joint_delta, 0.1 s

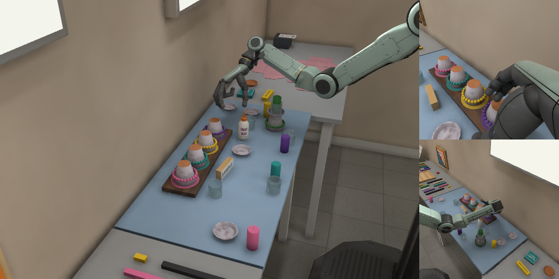R joints 16 38 69 48 -99 -28, 699 16 985, -30 43 -85, 82 58 1, 72, tips 19 13 149, 31 104 150, 8 104 150, -13 48 79. Torso joints 681. Base. Camera 151 1353 1699, 38 -77 -52, -90 -44 -1

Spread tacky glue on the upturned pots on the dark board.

R540467514567483563490t500502500i500492500m500492500r500500500 B500500500
